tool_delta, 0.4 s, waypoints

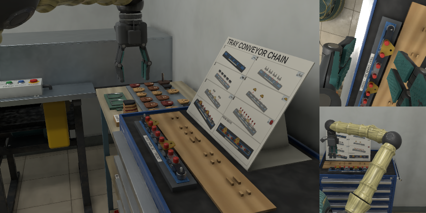R -81 247 932, 0 100 0, 96 0 29, 60. Camera 1400, 0 35 94, 100 1 0

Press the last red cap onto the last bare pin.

done
